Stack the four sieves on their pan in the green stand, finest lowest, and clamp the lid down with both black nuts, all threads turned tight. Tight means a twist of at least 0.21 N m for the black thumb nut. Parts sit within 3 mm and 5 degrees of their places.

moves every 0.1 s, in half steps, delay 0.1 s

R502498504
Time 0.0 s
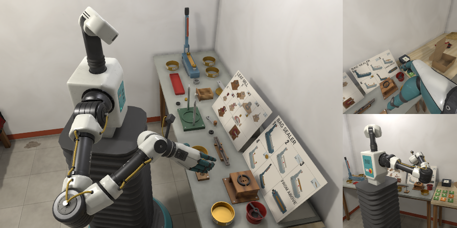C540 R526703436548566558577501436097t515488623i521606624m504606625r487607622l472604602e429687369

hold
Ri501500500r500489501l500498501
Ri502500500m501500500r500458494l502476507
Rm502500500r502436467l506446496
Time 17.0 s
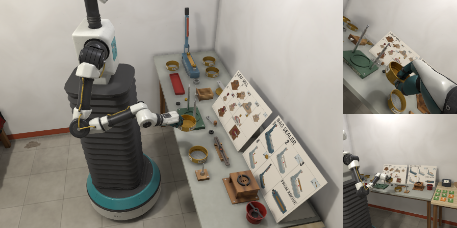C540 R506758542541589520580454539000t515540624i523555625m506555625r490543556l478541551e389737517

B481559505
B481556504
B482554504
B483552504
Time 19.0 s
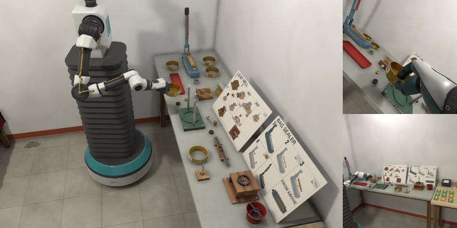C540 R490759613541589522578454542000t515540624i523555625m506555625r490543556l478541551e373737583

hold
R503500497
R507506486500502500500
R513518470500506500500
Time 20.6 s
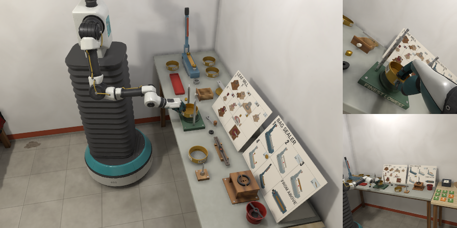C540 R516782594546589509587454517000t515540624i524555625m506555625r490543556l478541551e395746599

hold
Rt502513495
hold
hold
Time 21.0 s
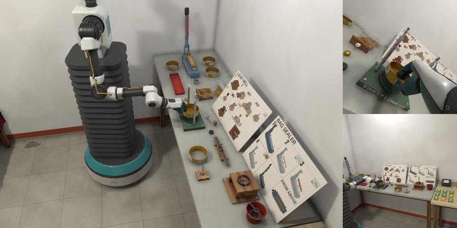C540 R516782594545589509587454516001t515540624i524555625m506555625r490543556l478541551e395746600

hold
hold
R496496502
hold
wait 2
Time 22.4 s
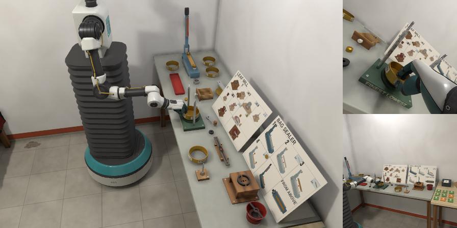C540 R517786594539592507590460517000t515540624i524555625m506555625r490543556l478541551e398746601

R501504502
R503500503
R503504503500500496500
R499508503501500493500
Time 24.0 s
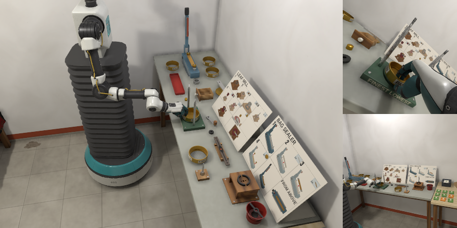C540 R517790594545589509587454516018t515531624i524563625m506563625r490541559l478540554e397746601

Rl500500503
Ri499500500r500500502l500500502
Rr500500502
Rr500500502
Rr500500502l501500501
R501492502r500500502
R501484502l500500501
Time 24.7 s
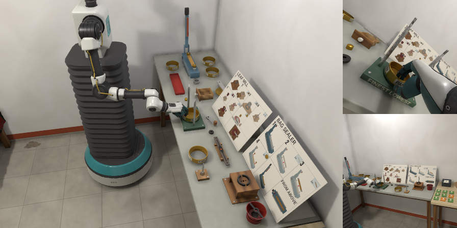C540 R517790594545589509587454516018t515531624i523563625m506563625r490540565l479540558e397746601

R501466502
R499444503l500499501
R504420498500502500500
R508404492
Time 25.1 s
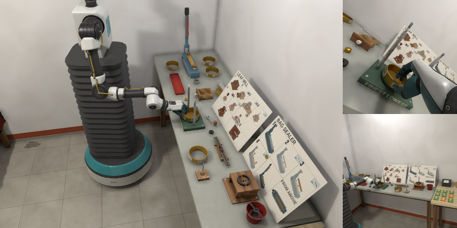C540 R517783594545589509587454516018t515531624i523563625m506563625r490540566l478539559e396746599

R516392487498504501500
R521388482
R523386482
R522388480500502500500
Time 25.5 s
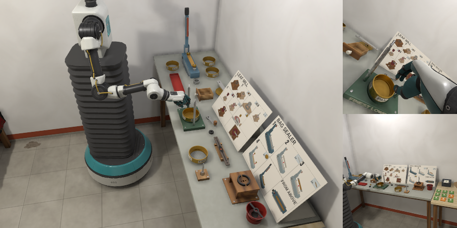C540 R520763591545589507588454515018t515531624i523563625m506563625r490540566l479539560e400742592

R521396482
R519408483500502500500
R514430487500502500500
R508454494
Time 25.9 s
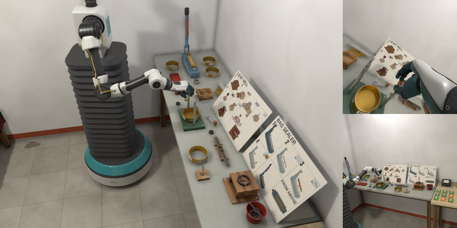C540 R524744587545589507588455514018t515531624i523563625m506563625r490540566l479539560e407737586

R504474498
hold
hold
R499496503
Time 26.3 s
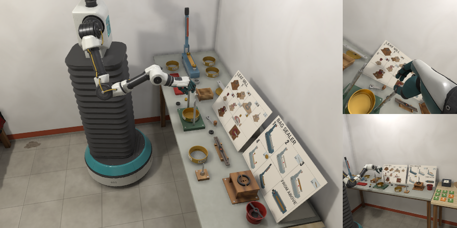C540 R525740586545589507588454513018t515531624i523563625m506563625r490540566l479539560e408737585

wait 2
B501501505
B503502515
B506504526
B508506536
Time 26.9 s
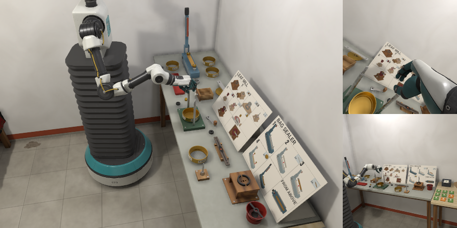C540 R529739592545589509587454517018t515531624i523563625m506563625r490540566l479539560e413737586

B510508545
B512510554
B514512562
B515513569
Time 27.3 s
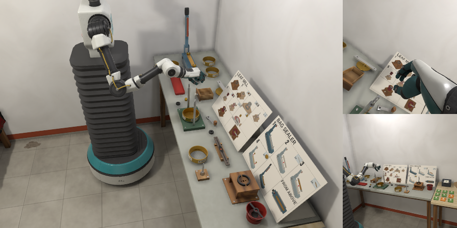C540 R545739619543589515584454530018t515531624i523563625m506563625r490540566l479539560e430737595

B516513574
B517514579
B518515582
B518515583
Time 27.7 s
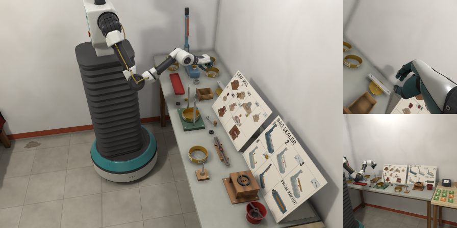C540 R560740661538589525575454548018t515531624i523563625m506563625r490540566l479539560e453737613

B518515583
B518515582
B517514577
B516513573
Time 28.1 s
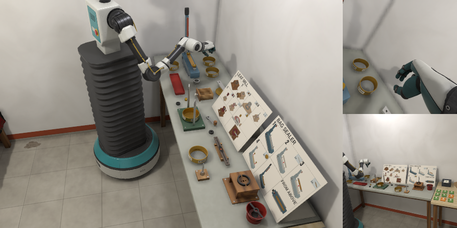C540 R565740709532589533562455564018t515531624i523563625m506563625r490540566l479539560e473737636

B514512567
B513511560
B511509552
B510507543
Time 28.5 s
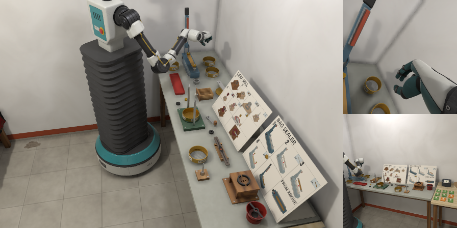C540 R561740744525589538549455574018t515531624i523563625m506563625r490540566l479539560e483737656

B508506534
B505504523
B502502511
hold
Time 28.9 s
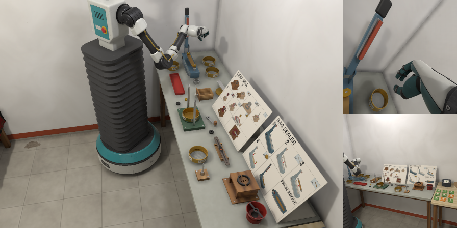C540 R557740759522589540544455578018t515531624i523563625m506563625r490540566l479539560e487736665

hold
hold
hold
R497498503
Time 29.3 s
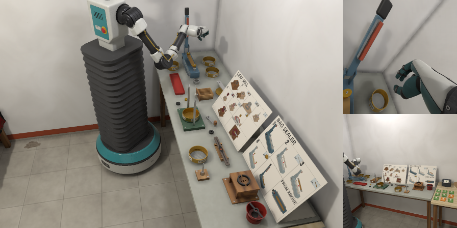C540 R557739758522589540544454577018t515531624i523563625m506563625r490540566l479539560e486737665

R499506503
R503516501498500501500
R507536501
R512554503496502502500
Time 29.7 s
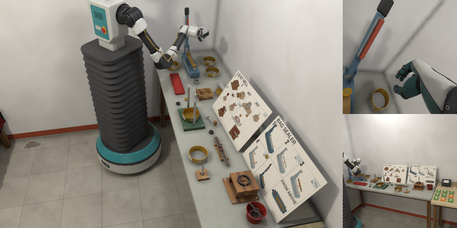C540 R558743758522589539544455578018t515531624i523563625m506563625r490540566l479539560e486737666

R518578505493502503500
R523592508491502504500
R525600507492502506500
R525602507490504507500
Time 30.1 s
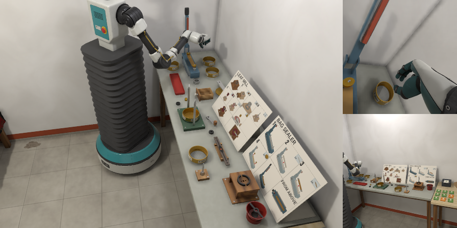C540 R563761759520592534546461579018t515531624i523563625m506563625r490540566l479539560e483739672

R525600507489504505500
R523598508491502504500
R519586505493502503500
R517570504494502502500
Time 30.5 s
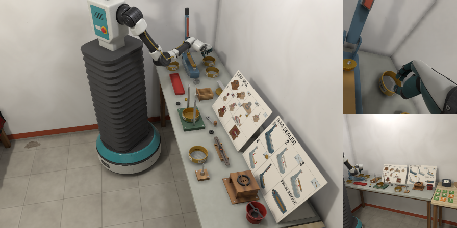C540 R568781760516595528549467581018t515531624i523563625m506563625r490540566l479539560e484739681

R512546502
R504528500
R500510500
hold
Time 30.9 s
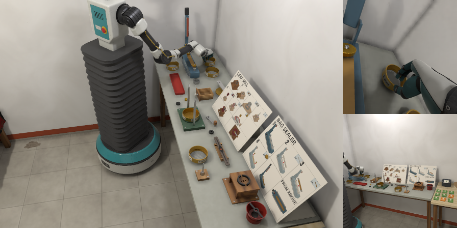C540 R569788760516595527550469581018t515531624i523563625m506563625r490540566l479539560e485738684

hold
R498496501498500501500
hold
hold
hold
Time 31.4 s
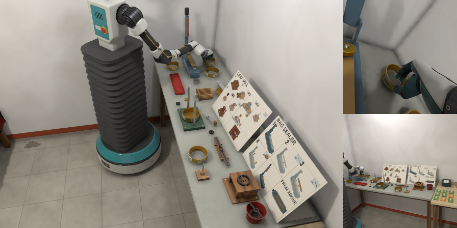C540 R570788760516595526550470581018t515531624i523563625m506563625r490540566l479539560e485738685

R497504499
R497512499
R497524499
R497528499t500504500i500496500m500496500
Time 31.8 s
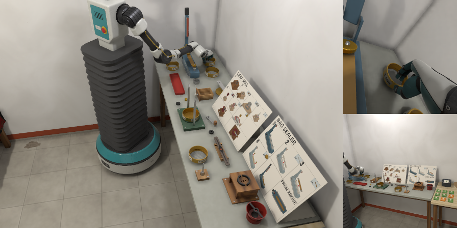C540 R570791760516595526550469581018t515531624i523563625m506563625r490540566l479539560e485738686

R497528499
R497520499t500504500i500496500m500496500
R496510500t499504500i500496500m500496500
Rt499504500i500496500m500496500
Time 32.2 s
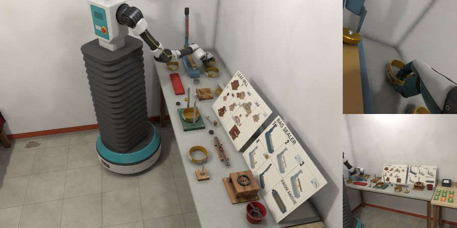C540 R570796760516595526550470581009t515535624i523559625m506558625r490540566l479539560e485737687

Ri500496500m500496500
R497496499t500504500i500495500m500495500
Rt500501500i500499500m501500500
R497492499t501506498i499498499m500498499r500500499l500500499
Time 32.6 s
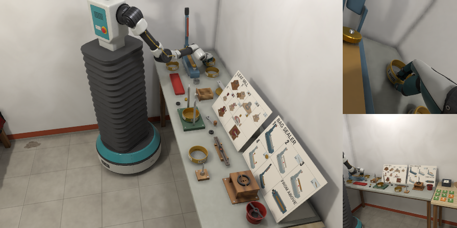C540 R570796760516595526550469581003t515537625i524555626m506555626r490540566l479539560e485737687

R497484499t502512496i499495498m500496497r500500497l501500497
R497466499501500497500t502515494i499493497m499493496
R497444497503502497500r500500497l501501497
R494420496505502496500t501514495i498492497m499492496r500500497l501501497
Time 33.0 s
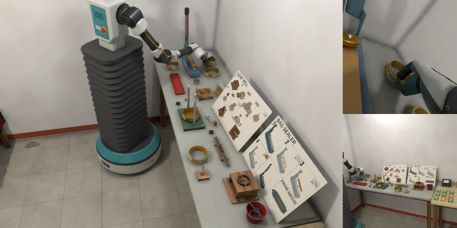C540 R569791760517595527550469581001t515540624i524555625m506556625r490540563l479539557e484738685

R493398494507504495500m499491496
R492386492507504495500t501512496r500500497l500500498
R492384492507504497500r500500497l500500498
R492384492509502496500
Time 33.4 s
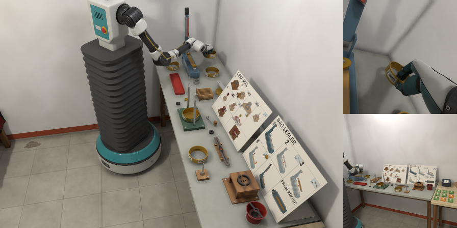C540 R569771759520593530551464578000t515540624i523555625m506555625r490540560l479540554e484739677

R490386491508504494500r500501497l500501498
R490384491508504494500
R491386493508504494500
R492392492507502495500
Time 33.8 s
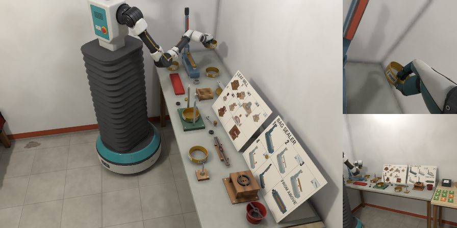C540 R567749757524591535552458574000t515540624i523555625m506555625r490541557l479541552e487737671

R493406494506502498500i499492497r499501499l500501499
R494428496504502498500
R495452498
R496472500r500502499
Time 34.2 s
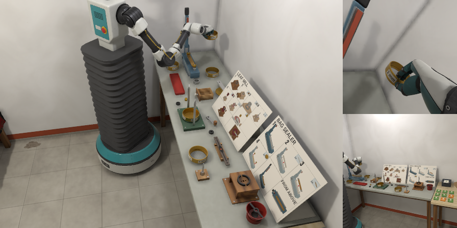C540 R567735756526589536552455573000t515540624i524555625m506555625r490542556l478542551e491734668

R496486500502500499500
hold
hold
hold
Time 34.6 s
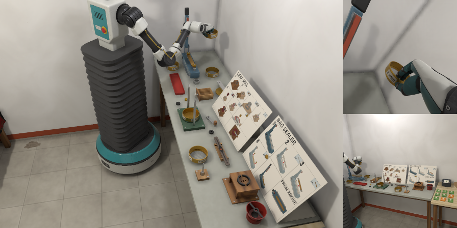C540 R567733756526589537552455572000t515540624i524555625m506555625r490543556l478542551e491734668

hold
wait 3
R496494502 B498500497
B493498489
R496494500 B486496477
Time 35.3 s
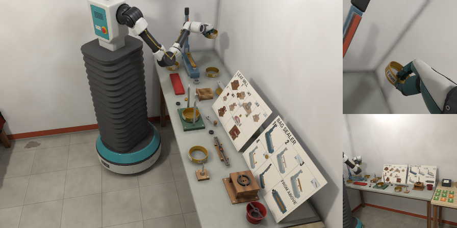C540 R567734754527589536553455572000t515540624i524555625m506555625r490543556l478542551e490734666

B478494464
B470493452
B464492442
B459491434
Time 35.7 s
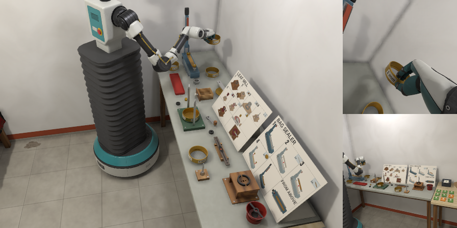C540 R567733721531589533562455564000t515540624i524555625m506555625r490543556l478542551e479734644

B455490427
B452490422
B451490420
B450490419
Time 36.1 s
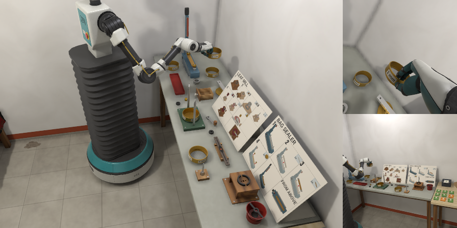C540 R557734668538589525574455549000t515540624i524555625m506555625r490543556l478542551e455734613

B452490421
B455490426
B458491432
B462492440
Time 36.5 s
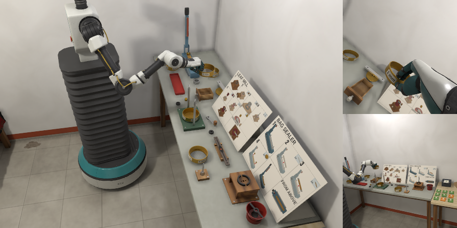C540 R536733619542589517583454532000t515540624i524555625m506555625r490543556l478542551e424734588

B469493450
B477494461
B484496472
B492498486
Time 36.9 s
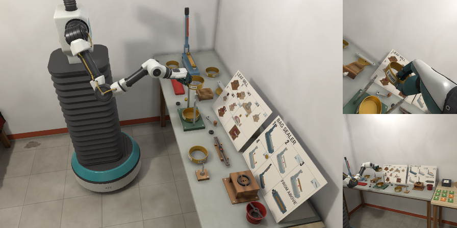C540 R519733594544589511586454522000t515540624i524555625m506555625r490543556l478542551e406734577

hold
hold
Rt500512496i498492497m500491495
hold
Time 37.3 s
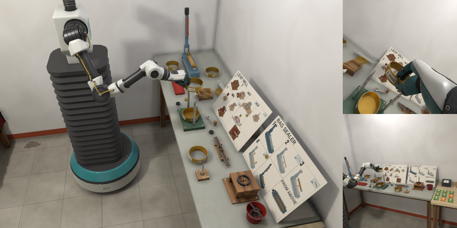C540 R519734593544589511587455521000t515540624i524555625m506555625r490543556l478542551e404734576

hold
hold
hold
hold
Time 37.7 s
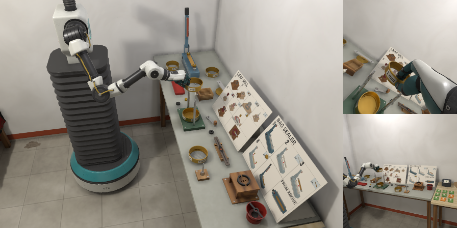C540 R519733593544589511587455521000t515539624i523554625m507555625r490543556l478542551e404734576

R499498503
R497506503
R496518502
R494538502500502500500
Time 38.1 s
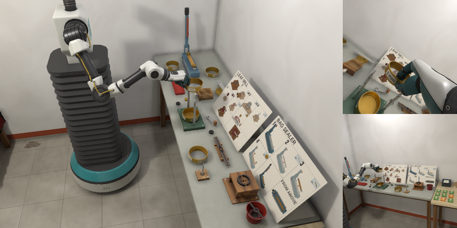C540 R519735593544589511587455521000t515539624i523554625m507555625r490543556l478542551e404734576

R493560503
R491584504498504501500
R491600504498504501500
R490608507498506501500
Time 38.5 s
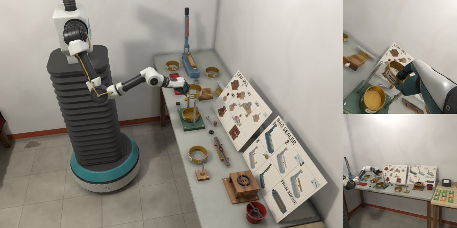C540 R518751593544590509587455520000t515539624i523554625m507555625r490543556l478542551e399739581

R490608507t502512496m498491495
R492592506500504500500
R493576503
R494552502498502501500
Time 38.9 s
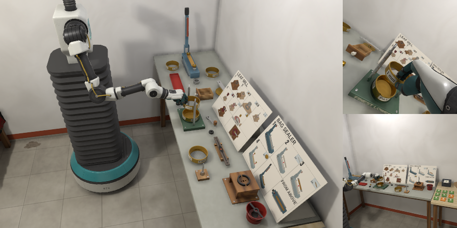C540 R516770594543590508588456517000t515539624i523554625m506555625r490543556l478542551e395743587

R494532502498502501500
R496512502
hold
hold
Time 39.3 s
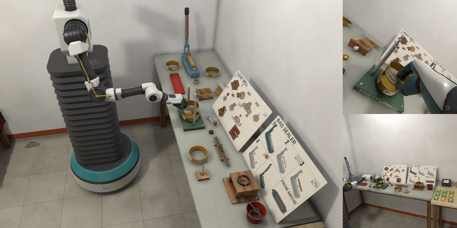C540 R516775594543590507589457517000t515539624i523554625m506555625r490543556l478542551e394743589

hold
R499498503501500502500
R502502504500500504500
R503508503499500509500
R505510502500500511500
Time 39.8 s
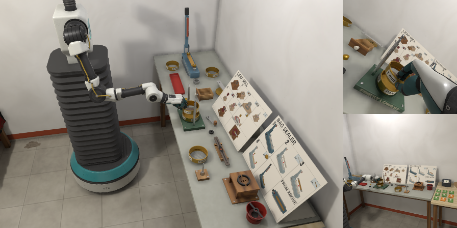C540 R516776594541591507589459517000t515539624i523554625m506555625r490543556l478542551e396743589

R503510501500500511500
R501506502499500507500
R499506503
R499508503
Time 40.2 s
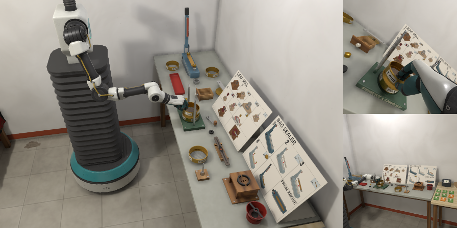C540 R517779594535593507592464517000t515539624i523554625m506555625r490543556l478542551e398743590

R501504502500500500500
R503500501
R503502501500500496500
R498508501501500493500
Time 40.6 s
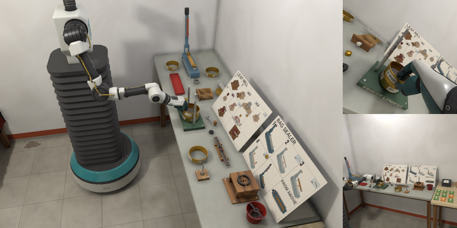C540 R517780594534594507592465517000t515539624i523554625m506555625r490543556l478542551e399743591

R496512502502500490500
R494510502502500490500
R496504502501500493500
R496500502t501509497i499494498m500493496
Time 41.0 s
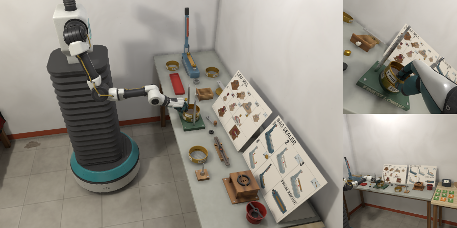C540 R517783594540591508590459516000t515539624i523554625m506555625r490543556l478542551e397743591

Rt500503499i500498499m500498499
Rt500499500i500501500m500501500
Rt500497500i500503500m500503500
Rt500495500i500505500m500505500
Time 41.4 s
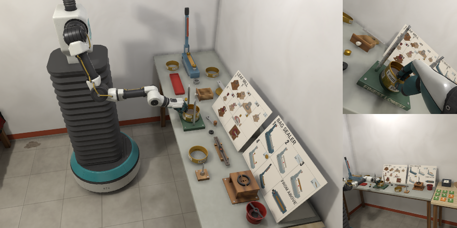C540 R517783594540591508590459516004t515538624i524556626m506556626r490543556l478542551e397743591

Rt500492500i500508500m500507500r500498504l500499504
Ri500506500l500499503
Rt500496500i500503500m500503500r500498507l501498506
Rt500499500l500499503
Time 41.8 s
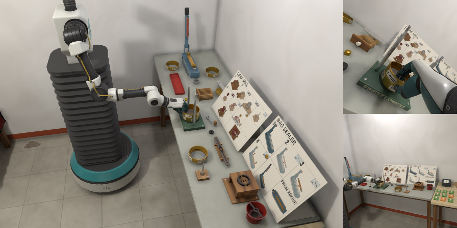C540 R517783594540591508590459516018t515530624i524563625m506563625r490541559l478541554e397743591

Rr500500504l500500503
Rr500500502l500500502
Rr500500502
hold
Rr500500502l501500501
